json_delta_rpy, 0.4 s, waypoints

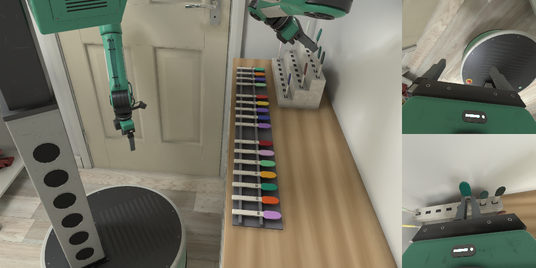R 697 -173 1009, 67 -46 -58, -57 -82 0, 11. L 175 253 526, 0 0 -100, -2 -100 0, 110. Camera -77 -839 1412, 39 68 -62, 88 -48 1

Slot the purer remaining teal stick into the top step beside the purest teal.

{"right": {"position": {"x": 9.6, "y": -5.4, "z": -10.3}, "rotation": {"roll": -3.9, "pitch": -5.8, "yaw": 0.2}, "grip": 0.07}, "left": {"position": {"x": -0.2, "y": -0.2, "z": 0.2}, "rotation": {"roll": 0.0, "pitch": 0.0, "yaw": 0.2}}}
